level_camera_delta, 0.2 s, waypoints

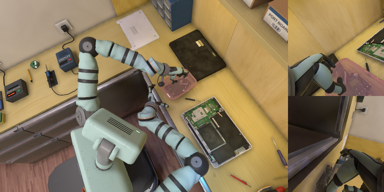R -62 928 383, 70 57 42, -51 0 86, 81, tips 14 -31 91, 18 110 90, 3 110 92. L 42 881 445, 23 96 -16, -91 15 -39, 20, tips 14 -17 91, 14 -63 91, 5 -37 62. Camera 969, -16 91 38, 99 17 0

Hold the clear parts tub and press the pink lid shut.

R500500500t500500499i500500500m500501500 L500500500500500500501t500500500i500500500m500500500
